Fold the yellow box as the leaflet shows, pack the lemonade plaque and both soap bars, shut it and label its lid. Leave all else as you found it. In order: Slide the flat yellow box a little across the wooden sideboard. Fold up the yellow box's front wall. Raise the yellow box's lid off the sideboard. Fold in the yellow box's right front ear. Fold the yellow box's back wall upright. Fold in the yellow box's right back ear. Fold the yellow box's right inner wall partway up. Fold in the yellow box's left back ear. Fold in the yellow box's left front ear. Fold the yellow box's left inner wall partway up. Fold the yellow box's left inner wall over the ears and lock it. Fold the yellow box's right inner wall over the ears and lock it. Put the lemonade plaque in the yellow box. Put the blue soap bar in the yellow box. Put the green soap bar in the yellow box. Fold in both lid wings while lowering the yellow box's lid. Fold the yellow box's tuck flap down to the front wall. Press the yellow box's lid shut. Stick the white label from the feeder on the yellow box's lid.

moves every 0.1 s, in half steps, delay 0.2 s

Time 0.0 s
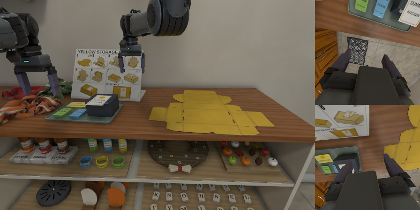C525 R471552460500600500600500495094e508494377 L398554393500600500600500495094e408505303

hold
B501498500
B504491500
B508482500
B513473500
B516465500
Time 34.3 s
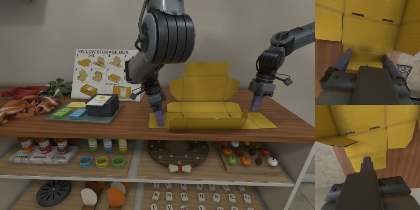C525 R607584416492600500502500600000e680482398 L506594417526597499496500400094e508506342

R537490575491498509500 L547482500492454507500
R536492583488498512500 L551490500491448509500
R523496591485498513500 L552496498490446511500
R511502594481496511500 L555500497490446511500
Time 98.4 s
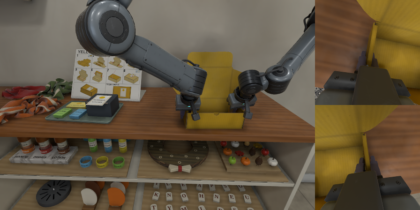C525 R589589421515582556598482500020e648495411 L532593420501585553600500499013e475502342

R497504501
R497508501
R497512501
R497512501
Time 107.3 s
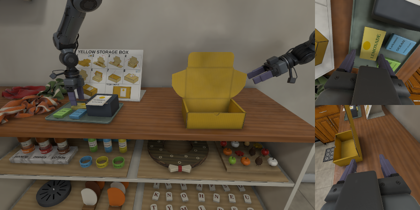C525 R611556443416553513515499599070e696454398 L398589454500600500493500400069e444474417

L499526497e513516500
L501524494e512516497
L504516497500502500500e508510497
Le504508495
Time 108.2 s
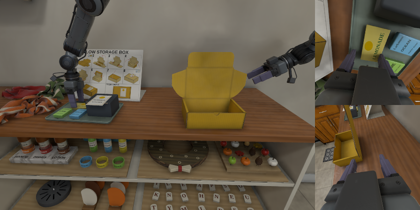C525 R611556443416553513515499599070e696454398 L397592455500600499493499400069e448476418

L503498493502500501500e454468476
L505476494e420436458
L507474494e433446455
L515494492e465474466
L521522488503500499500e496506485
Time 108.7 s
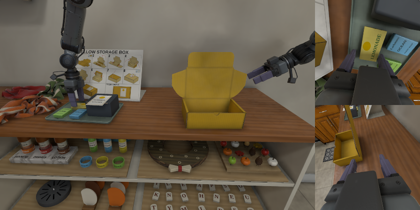C525 R611556443416553513515499599070e696454398 L398588453499600499493499400069e436467412

L511534492e522528506
L501526498e526528515
hold
L497500501
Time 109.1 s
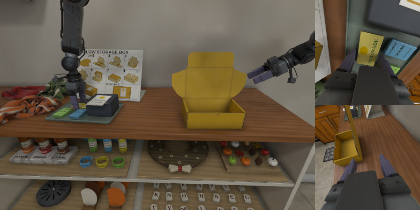C525 R611556443416553513515499599070e696454398 L401594452500600500493500400069e439471412

hold
hold
hold
hold
L500500500500500500497
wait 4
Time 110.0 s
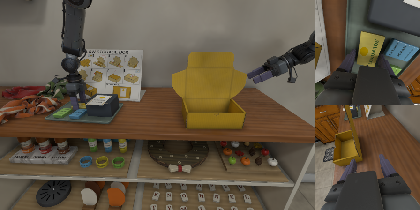C525 R611556443416553513515499599070e696454398 L401594452500600501493501400069e439471412

L500500500500500500497
hold
L500500500500500500497
hold
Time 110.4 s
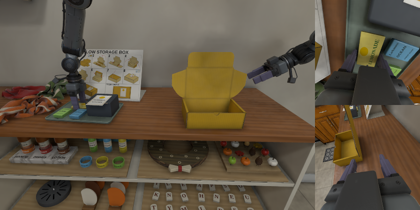C525 R611556443416553513515499599070e696454398 L401594452500600501493501400063e439471412

L500500500500500500497
hold
L500500500500500500497
hold
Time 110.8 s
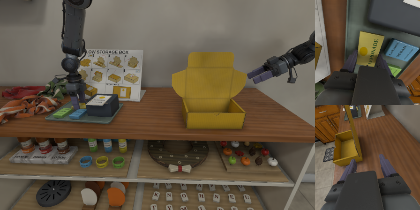C525 R611556443416553513515499599070e696454398 L401594452500600501493500400057e439471412

hold
L500494500
L500464500
L498428499
L496402500
L509400495498498499500
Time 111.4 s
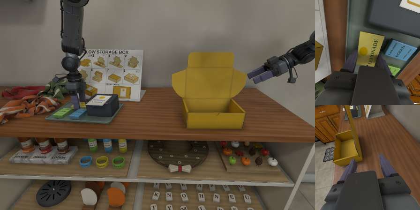C525 R611556443416553513515499599070e696454398 L401589452499600501493500400057e431463407

L541418484499492497500
L574440471499484497500
L604470459497478496500
L621494456497474496500
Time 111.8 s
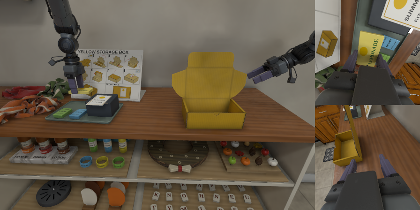C525 R611556443416553513515499599070e696454398 L406569450499600500498500400057e420446396

L628504455499472497500
L627502452499472497500
L625502451498474495500
L624502453498474495500
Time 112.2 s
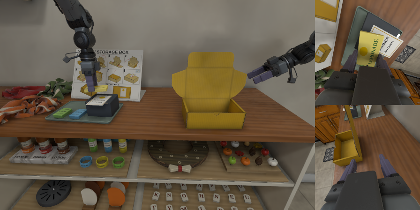C525 R611556443416553513515499599070e696454398 L432567440501600499517499402057e418443391

L626502454499472497500e506516512
L626502454499472497500
L626500454497472496500
L625502451497472496500
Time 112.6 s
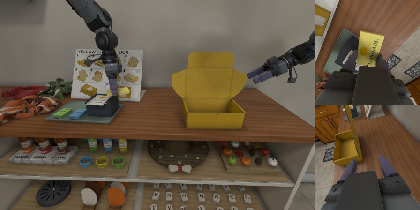C525 R611556443416553513515499599070e696454398 L459567429503600499537498407057e419446392

L624502453499472497500
L624502453499474497500
L625502455497474496500
L627502461497472496500
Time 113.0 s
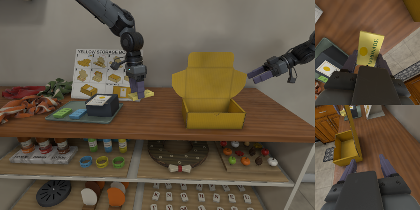C525 R611556443416553513515499599070e696454398 L483567419505600499554497416057e422455396

L630504469497472496500e573586546
L631506480499472497500e590586552
L632506496499472497500
L633508505498472499500
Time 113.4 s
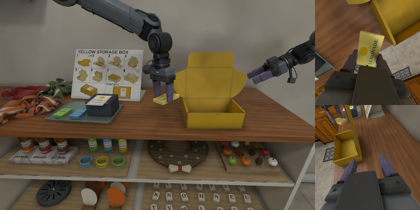C525 R611556443416553513515499599070e696454398 L515568410508600499572494430057e440477407

L631508509498472499500
L626508509499474497500
L605506508499478497500e601538521
L579504506499484497500
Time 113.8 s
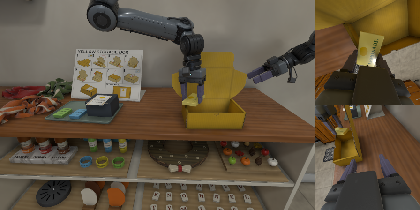C525 R611556443416553513515499599070e696454398 L544570411509600500584492447057e466493414

L540502504498492499500
L511500501
hold
hold
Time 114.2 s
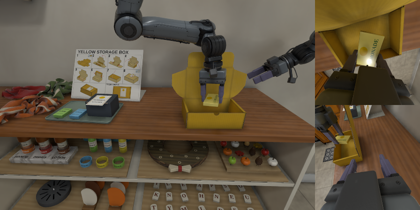C525 R611556443416553513515499599070e696454398 L558571411510600500589491456057e477497416

L502524501501486503500
L503550504499472506500
L504560502498466508500
L503560504498466508500
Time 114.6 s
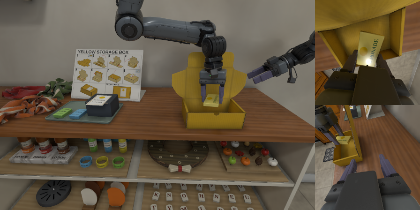C525 R611556443416553513515499599070e696454398 L558575412508600500592493462057e478498414

L504558502499466506500
L503556504499468506500
L501550503499476506500e520506494
L503540504501484503500
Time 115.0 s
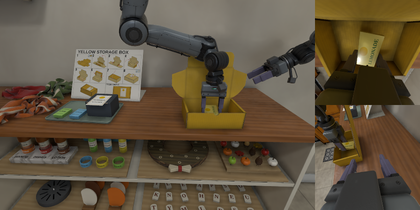C525 R611556443416553513515499599070e696454398 L559588412502600500599498487057e483502409

L501522503502492501500
hold
hold
L498504499500498500516
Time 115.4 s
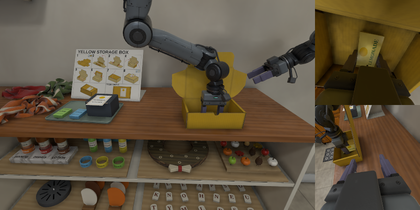C525 R611556443416553513515499599070e696454398 L560595413500600501600500498058e485502409

hold
hold
hold
hold
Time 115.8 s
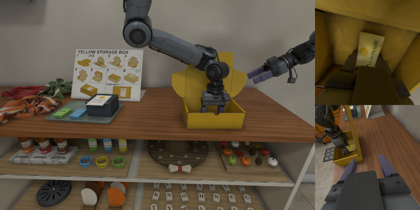C525 R611556443416553513515499599070e696454398 L559595413500600501600500499073e485502409

hold
L500494500500502500500
L500466500500504500500
L500438500499508497500
L496428498499520493500e477492507
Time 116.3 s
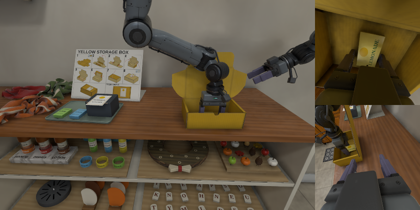C525 R611556443416553513515499599070e696454398 L559594413500600501600500498074e484502408

L488430497501530489500e465484517
L475432497502534490500
L458438495502538492500
L421456494500538496500
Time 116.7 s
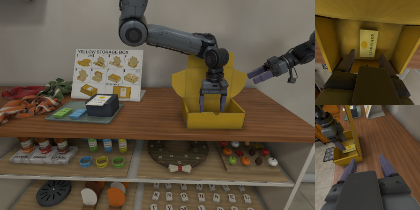C525 R611556443416553513515499599070e696454398 L558578412506600501598494481074e477499411

L385474494500536500500
L368482493501536503500
L369486495502536501500e379422476
L369490504502536501500
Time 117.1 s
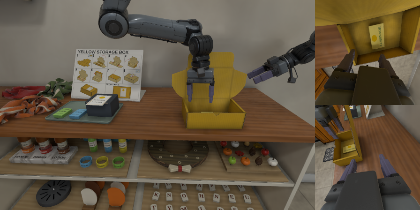C525 R611556443416553513515499599070e696454398 L538569411509600499589492454074e455489409

L366494512501536503500
L369496515501536503500
L371498520502534501500
L370500522502534501500
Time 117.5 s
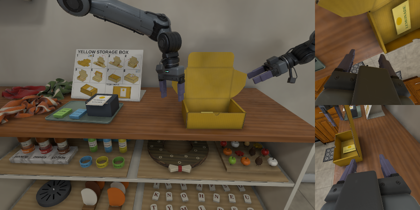C525 R611556443416553513515499599070e696454398 L509567413507600498573494432074e432470401

L368500521503536504500
L371500520503536504500
L372500521501536503500
L370498522501536503500
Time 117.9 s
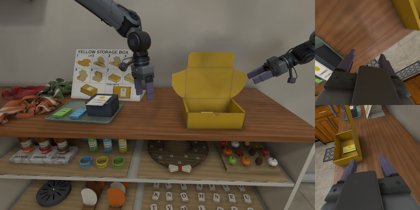C525 R611556443416553513515499599070e696454398 L481567418505600498553496415074e420452392

L370498522504536502500
L371500520504536502500
L371500520501536503500
L370500522501536503500
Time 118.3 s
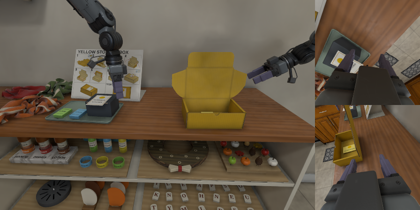C525 R611556443416553513515499599070e696454398 L452567423503600499528498404074e416440386

L370498522503536504500
L371498520503534504500
L380504520501534503500
L419528517501530503500
